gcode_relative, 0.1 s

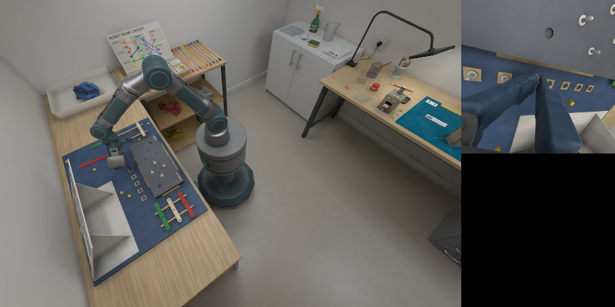R 556 -47 888, 0 30 -95, 0 95 30, 4. Base. Camera 399 710 1778, -31 -47 -83, -82 58 -2

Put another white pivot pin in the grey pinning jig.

G91 G1 X-22.2 Y-0.4 Z3.0 A0.0 B0.0 C0.0 S0.0
